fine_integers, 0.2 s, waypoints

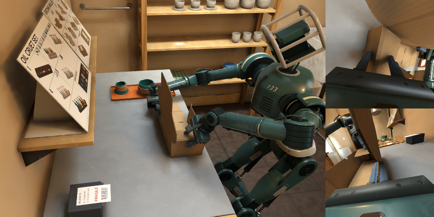R 575 -120 927, 0 100 0, 100 0 0, 3. L 491 115 941, 35 -43 -83, 3 -88 47, 50. Base. Camera 779 1032 1728, -15 -82 -55, -99 16 3
57493,-11954,92694,-12064,-12121,-12059,254,49134,11504,94081,26210,1588,4675,5046,0,0,0

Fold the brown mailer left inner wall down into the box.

57535,-11808,92573,-12108,-12137,-12110,0,49353,11368,92274,28352,1185,4914,4957,-3,12,1
